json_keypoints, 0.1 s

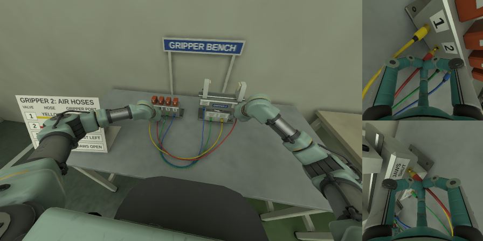R 643 -223 130, 61 0 -79, -79 0 -61, 2, tips 0 -8 130, 9 2 135, -9 2 135. L 643 241 44, 60 -3 -80, 80 -5 60, 2, tips 0 9 130, 9 -2 135, -9 -2 135. Base. Camera 105 12 612, 68 10 -73, 15 -99 0
{"right": {"points": [569.3, -222.3, 225.0, 651.5, -222.7, 136.8, 634.3, -222.7, 123.5], "thumb": [0.0, -7.9, 130.4], "index": [9.1, 2.3, 134.8], "middle": [-9.2, 1.8, 135.0]}, "left": {"points": [570.2, 244.8, 139.2, 651.1, 240.1, 50.1, 633.9, 241.2, 37.0], "thumb": [0.0, 8.6, 130.3], "index": [8.6, -2.1, 134.5], "middle": [-8.9, -1.7, 134.5]}, "base": [0.0, 0.0, 0.000]}

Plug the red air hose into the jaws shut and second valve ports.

{"right": {"points": [577.8, -222.0, 225.0, 659.2, -222.3, 136.3, 643.4, -222.3, 124.1], "thumb": [0.0, -4.5, 128.6], "index": [-3.8, -1.8, 125.5], "middle": [3.9, -2.2, 125.8]}, "left": {"points": [579.8, 245.4, 140.1, 660.4, 240.8, 50.7, 644.6, 241.8, 38.6], "thumb": [0.0, 5.8, 129.2], "index": [-5.9, 3.4, 124.0], "middle": [5.6, 2.8, 124.0]}, "base": [0.0, 0.1, 0.000]}
